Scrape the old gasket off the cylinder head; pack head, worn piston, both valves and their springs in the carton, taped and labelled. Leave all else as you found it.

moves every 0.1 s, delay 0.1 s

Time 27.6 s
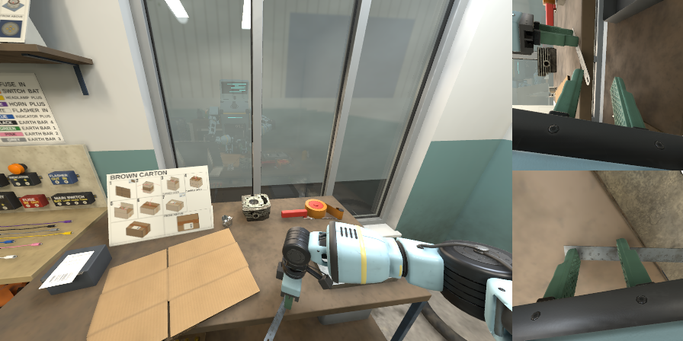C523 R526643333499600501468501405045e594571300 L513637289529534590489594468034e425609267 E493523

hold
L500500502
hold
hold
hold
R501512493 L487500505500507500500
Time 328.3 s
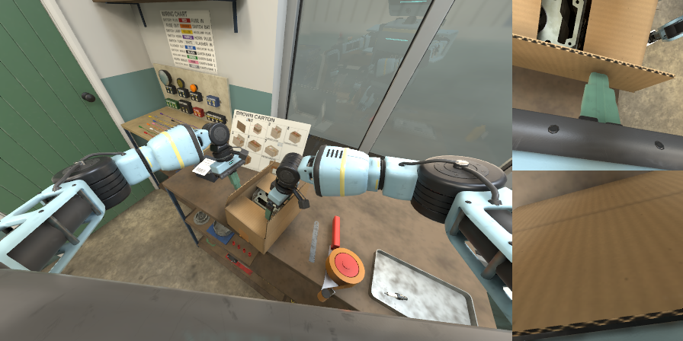C543 R521638344493600507432501426109e586558300 L487622352527593476433500426000e416568311 E506543

L524523479
L515516486
R499502500500500501500
hold
R499502500
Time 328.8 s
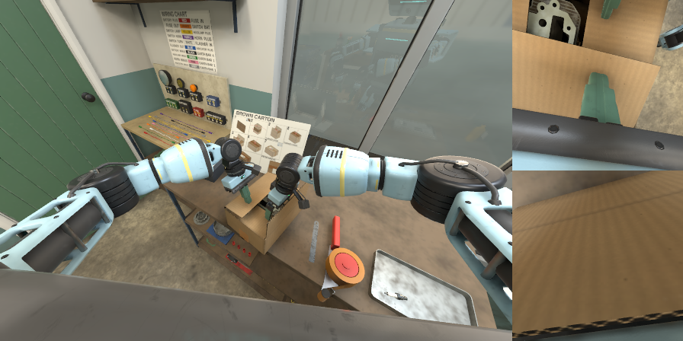C543 R521638344493599508433501426110e586559300 L496630345527593476433500426000e419573310 E506543

R499498500
R499480500
R499460500 L502502498
R499449500
R501449500e507471499
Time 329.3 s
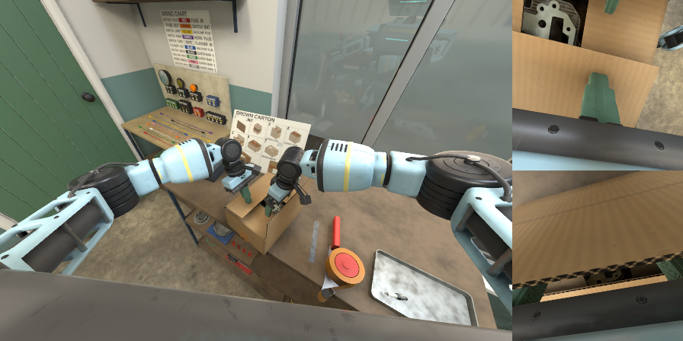C543 R521630344493599507433501426110e588554300 L496630345528593475433500426000e419573310 E506543

R504452500e508472498
R509458500501499501460e512478495 Le500498501
R523473499504499505460e530488487
R538488499507500508460e548498477
R547499498508501510460e555506470
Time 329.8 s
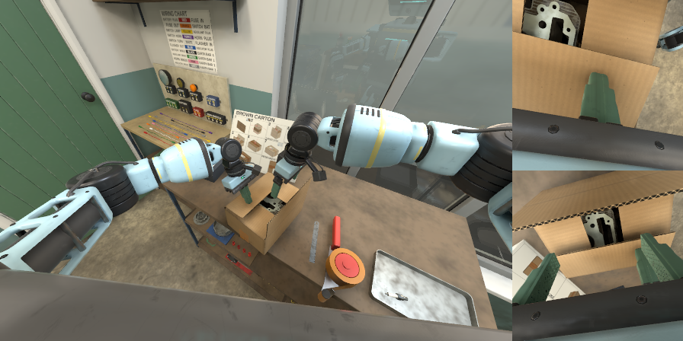C543 R526606344489599511433501426091e597542297 L496629345528593475433500426000e419572310 E506543

R548501499509500510460
R542505499508500509460
R534510499506500507460
R520522500503500504466
R506531501501500501500
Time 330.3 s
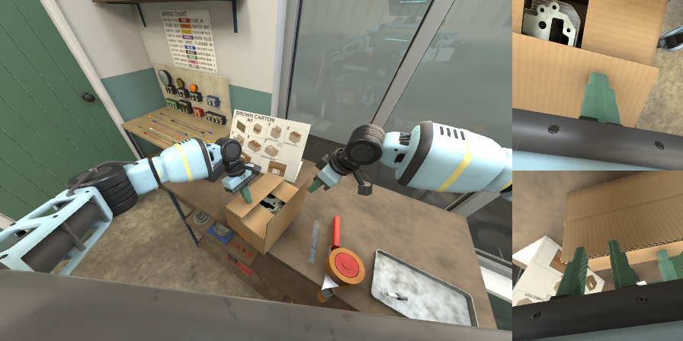C543 R548608343473593524433500426019e621547280 L496629345528593475433500426000e419573310 E506543

R499534502e496513504
R495529504e493510506
R488515511
R480501518
R476500522
